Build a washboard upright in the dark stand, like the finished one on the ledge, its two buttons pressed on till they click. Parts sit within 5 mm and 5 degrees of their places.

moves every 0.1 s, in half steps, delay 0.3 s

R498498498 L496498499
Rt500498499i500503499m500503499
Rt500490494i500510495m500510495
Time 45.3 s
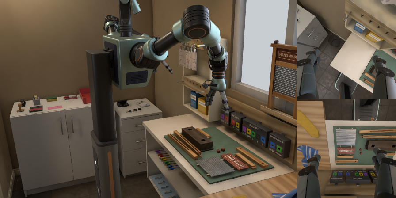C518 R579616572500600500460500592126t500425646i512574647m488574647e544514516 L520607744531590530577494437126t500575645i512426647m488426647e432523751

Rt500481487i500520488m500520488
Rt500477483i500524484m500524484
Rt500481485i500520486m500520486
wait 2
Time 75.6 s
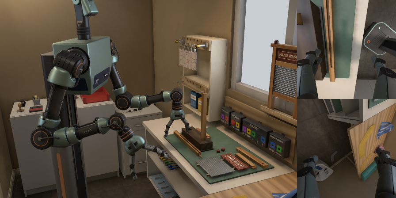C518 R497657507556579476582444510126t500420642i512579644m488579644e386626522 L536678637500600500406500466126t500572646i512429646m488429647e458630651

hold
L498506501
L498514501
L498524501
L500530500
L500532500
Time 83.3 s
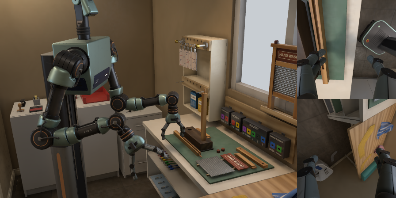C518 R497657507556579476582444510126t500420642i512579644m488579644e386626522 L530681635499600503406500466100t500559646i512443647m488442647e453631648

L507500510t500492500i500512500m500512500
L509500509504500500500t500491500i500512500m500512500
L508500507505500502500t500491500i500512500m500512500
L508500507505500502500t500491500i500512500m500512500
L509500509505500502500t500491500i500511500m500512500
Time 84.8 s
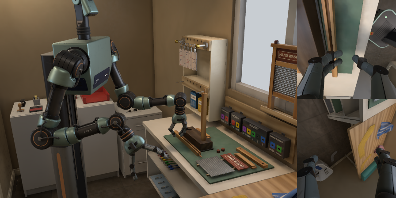C518 R497657507556579476582444510126t500420642i512579644m488579644e386626522 L538683642494599516406500466022t500522644i512483645m488483645e464628647

L499498503
L498498501
hold
hold
L497498499497500499500t500509500i500491500m500491500
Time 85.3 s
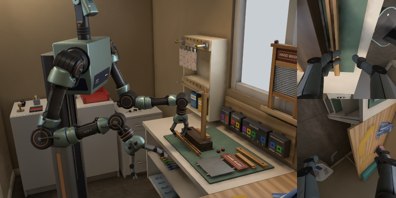C518 R497657507556579476582444510126t500420642i512579644m488579644e386626522 L539683643494598518406500466028t500523645i512478646m488478647e465627647

L496496497t500517500i500483500m500483500
L493494495495500498500t500524500i500476500m500476500
L492492493491500495500t500527500i500473500m500473500
L491494491489500496500t500527500i500472500m500472500
L492492488489500496500t500527500i500473500m500475500
L492492488489500496500t500517499m500482499
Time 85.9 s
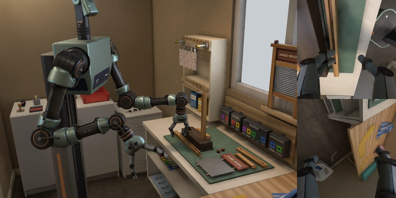C518 R497657507556579476582444510126t500420642i512579644m488579644e386626522 L539682642495599514406500466073t500546646i512456647m488456647e463628648

L490492489488500494500t500510499
L493494490487500495500
L493496490489500496500t500501500
L494506492492500497500
L496514495495500498500
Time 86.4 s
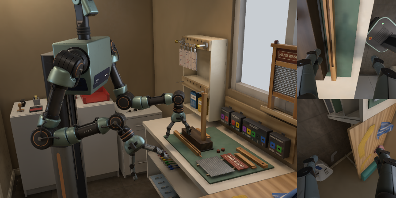C518 R497657507556579476582444510126t500420642i512579644m488579644e386626522 L537681638499600504406501466126t500572645i512429647m488430647e460629650

L497522499
L498528501
L498532501
L496530502
L490520498
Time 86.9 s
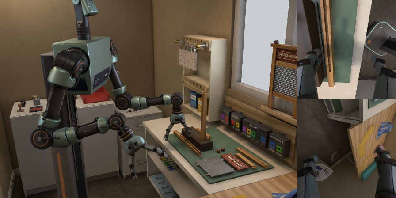C518 R497657507556579476582444510126t500420642i512579644m488579644e386626522 L536685637500600500406500466126t500572645i512429647m488429647e458630651

L481510493
L474502492
L471500492i500501500
L471500492
L474498492
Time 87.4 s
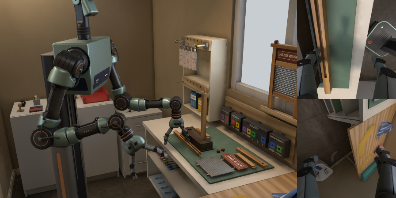C518 R497657507556579476582444510126t500420642i512579644m488579644e386626522 L534690636501600500406501466126t500572645i512428647m488429646e455631650

L480492494
L489480496i500501500
L497464499
L501454502t500496500i500504500m500505500
L505464506503500501500t500488500i500512500m500512500
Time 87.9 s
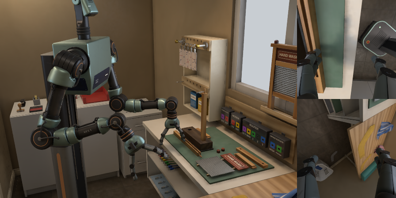C518 R497657507556579476582444510126t500420642i512579644m488579644e386626522 L528688634501600500406501466126t500572645i512429647m488429646e450632648

L508480507504500503500t500488500m500512500
L509494509505500502500t500490500i500511500m500511500
L509498509505500502500t500494500i500511500m500512500
L509500509505500502500t500495500i500511500m500512500
L509500509505500502500t500495500i500511500m500512500
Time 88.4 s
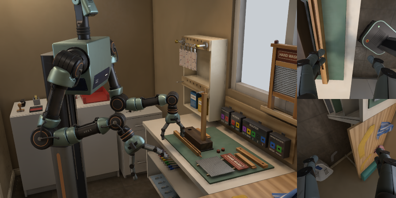C518 R497657507556579476582444510126t500420642i512579644m488579644e386626522 L530681635500600502406500466101t500560646i512441647m488441647e452631648

L509500509t500494500i500511500m500512500
L509502509505500502500t500492500i500511500m500512500
L509500509t500491500i500512500m500512500
L508500507505500502500t500491500i500512500m500512500
L508500507t500491500i500512500m500512500
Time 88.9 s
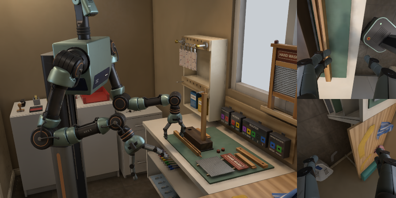C518 R497657507556579476582444510126t500420642i512579644m488579644e386626522 L533682638498600507406500466076t500551646i512458647m488459647e456630648

L508500507505500502500t500492500i500512500m500512500
L509500509505500502500t500489500i500506500m500505500
L509498509505500502500t500488500i500506500m500505500
L509500509504500500500t500488500
L509500509504500500500t500496499i500504499m500504499
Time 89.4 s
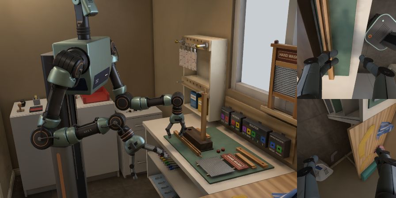C518 R497657507556579476582444510126t500420642i512579644m488579644e386626522 L535682639496599511406500466047t500538646i512474647m488475647e460629647

L509500509505500502500t500485495i500513496m500513496
L507498510505500502500t500497499i500502499m500502499
L507500510t500487497i500508498m500508498
L507500510504500500500t500502502i500494502m500494502
L505498506
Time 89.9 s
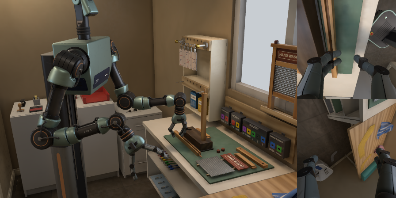C518 R497657507556579476582444510126t500420642i512579644m488579644e386626522 L538683642494599516406500466021t500522643i512483645m488484645e463628647

L504498503503500501500
hold
hold
Lm500499500
hold
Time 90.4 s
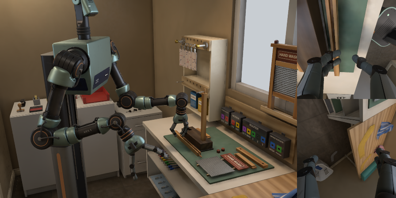C518 R497657507556579476582444510126t500420642i512579644m488579644e386626522 L539683643494598518406500466028t500523645i512478647m488479646e465627647

Lt500505500i500496500m500495500
L497498499497500499500t500513500i500487500m500487500
L496496497t500521500i500480500m500479500
L494494496495500498500t500525500i500474500m500474500
L492494493492500497500t500527500i500472500m500472500
L491494491489500496500t500528500i500472500m500473500
L492492488488500494500t500520500i500478499m500478499
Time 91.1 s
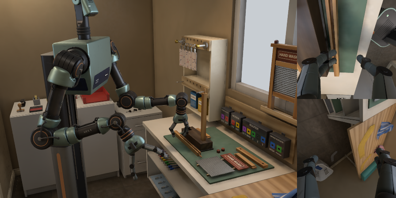C518 R497657507556579476582444510126t500420642i512579644m488579644e386626522 L539682642495599516406500466066t500542646i512460647m488459647e464627648

L492492488487500495500t500512500m500487499
L490492489488500497500t500506499
L493494490489500496500
L493496490491500495500t500501500
L494504492492500497500
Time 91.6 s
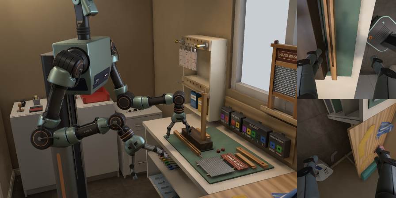C518 R497657507556579476582444510126t500420642i512579644m488579644e386626522 L537681639498600506406500466124t500571646i512430647m488430647e460629650

L496514495
L497524499497500499500
L497530499
L498530501
L496528502
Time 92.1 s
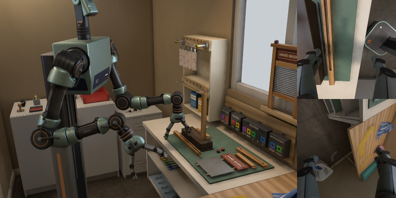C518 R497657507556579476582444510126t500420642i512579644m488579644e386626522 L536684637500600500406500466126t500572646i512430647m488430647e458630651

L488520499
L482512495
L476502492
L471500490
L471500490
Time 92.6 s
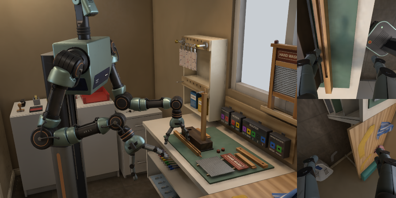C518 R497657507556579476582444510126t500420642i512579644m488579644e386626522 L535690637500600500406501466126t500572646i512429646m488429646e456630651

L474498492
L482492495i500501501m500501501
L490480498
L498464501
L501454502t500496500i500504500m500504500
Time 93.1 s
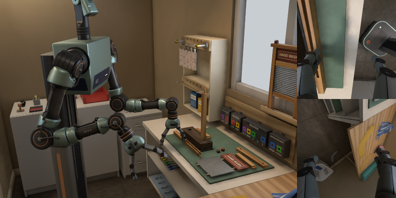C518 R497657507556579476582444510126t500420642i512579644m488579644e386626522 L529690634500600500406501466126t500572646i512429646m488429646e450631649

L504462505503500501500t500488500i500511500m500511500
L506482508504500503500i500511500m500511500
L509494509505500502500t500491499i500510499m500511499
L509500509505500502500t500494499i500510499m500510499
L508502507505500502500t500495500i500511500m500511500
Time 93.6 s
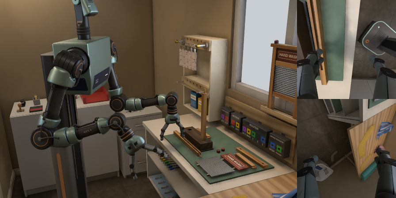C518 R497657507556579476582444510126t500420642i512579644m488579644e386626522 L529682635500600501406500466107t500562646i512438647m488438647e452631648

L509500509t500495500i500512500m500512500
L509500509504500500500t500493500i500513500m500513500
L509500509505500502500t500492500i500512500m500512500
L508500507505500502500t500491500i500512500m500512500
L509500509505500502500t500491500i500512500m500512500
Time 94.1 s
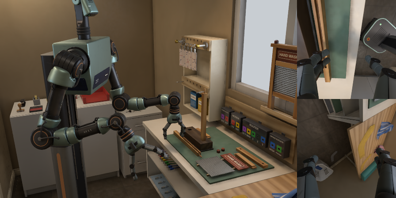C518 R497657507556579476582444510126t500420642i512579644m488579644e386626522 L532682637498600506406500466082t500554646i512454647m488455647e455630648

L509500509t500491500i500512500m500512500
L509498509505500502500t500491500i500512500m500512500
L509500509505500502500t500489500i500505500m500505500
L509500509505500502500t500488500i500505500m500505500
L509500509t500488500i500503500m500503500
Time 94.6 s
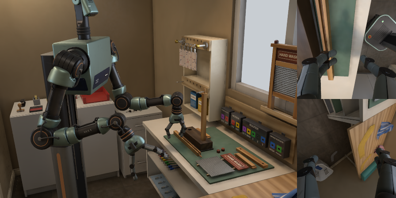C518 R497657507556579476582444510126t500420642i512579644m488579644e386626522 L535682639496599510406500466052t500541646i512472647m488472647e459629648

L509498509504500500500t500497499i500504499m500504499
L509500509505500502500t500485495i500514496m500514496
L509500509505500502500t500497500i500501500m500501500
L509500509505500502500t500487497i500508498m500508498
L508498507t500502502i500494502m500494502
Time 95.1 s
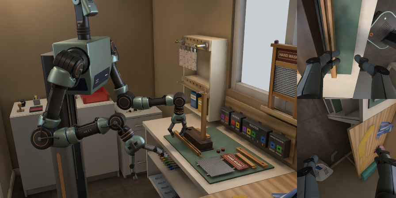C518 R497657507556579476582444510126t500420642i512579644m488579644e386626522 L537683641495599515406500466031t500527644i512479646m488480646e462628648

L505498506503500501500
hold
hold
hold
Lt500505500i500495500m500495500
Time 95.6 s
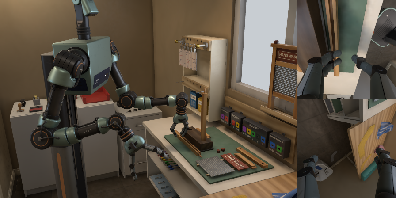C518 R497657507556579476582444510126t500420642i512579644m488579644e386626522 L539683643494598518406500466027t500523645i512478646m488479646e465627648

L496498497497500499500t500513500i500487500m500487500
L495496494494500496500t500521500i500479500m500479500
L494492492491500495500t500525500i500474500m500474500
L491492491489500496500t500527500i500472500m500472500
L490492489489500496500t500528500i500473500m500472500
L490492489489500496500t500521500i500478499m500478499
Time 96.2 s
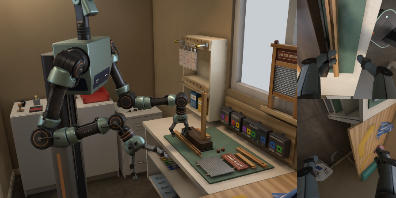C518 R497657507556579476582444510126t500420642i512579644m488579644e386626522 L539682642495599514406501466066t500542645i512459647m488460647e463628648

L492492488489500496500i500487499
L493494490488500497500t500506499
L493496490489500496500t500503500m500498500
L492504493492500497500t500501500
L494514496495500498500
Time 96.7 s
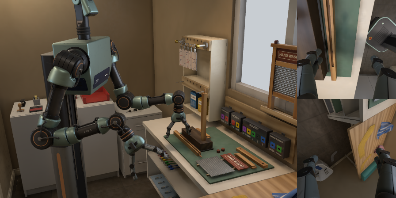C518 R497657507556579476582444510126t500420642i512579644m488579644e386626522 L537681638498600504406500466125t500571646i512430647m488430647e460629650

L497524499
L500528500
L500532500
L498530501
L488520499
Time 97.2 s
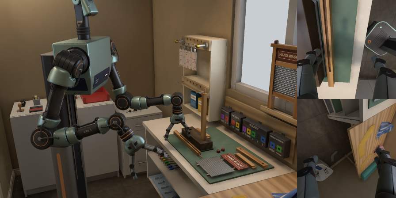C518 R497657507556579476582444510126t500420642i512579644m488579644e386626522 L536685637500600500406500466126t500572646i512429647m488429647e458630651

L480508496
L474502492
L471502490
L471500490
L474498492
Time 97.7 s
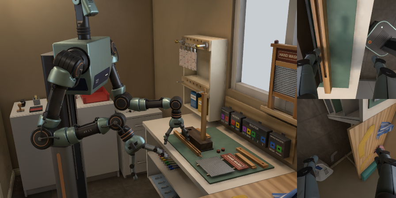C518 R497657507556579476582444510126t500420642i512579644m488579644e386626522 L534690636500600500406500466126t500572646i512428646m488428646e455630650

L482492495m500502501
L490482498
L497464499m500501500
L501454502t500496500i500505500m500504500
L504462505503500501500t500488500i500513500m500511499
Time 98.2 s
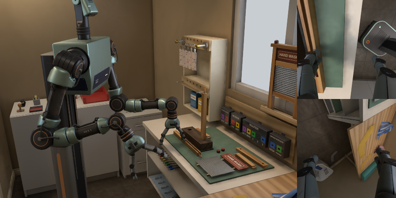C518 R497657507556579476582444510126t500420642i512579644m488579644e386626522 L529688634500600500406500466126t500572646i512429646m488429647e450631649

L506482508i500512500m500511500
L508494507505500502500t500490500i500512500m500511500
L509500509t500494500i500512500m500511500
L511500508505500502500t500495500i500512500m500511500
L509500509505500502500t500495500i500512500m500511500
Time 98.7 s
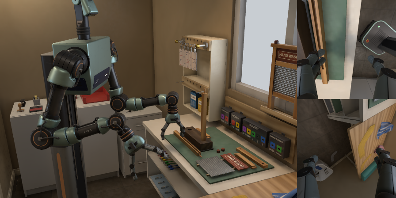C518 R497657507556579476582444510126t500420642i512579644m488579644e386626522 L530682635499600502406500466102t500560646i512442647m488441647e452631648

L508500507505500502500t500493500i500512500m500511500
L507500510t500492500i500512500m500512500
L509500509504500500500t500491500i500512500m500512500
L509500509505500502500t500491500i500512500m500512500
L508500507505500502500t500491500i500512500m500512500
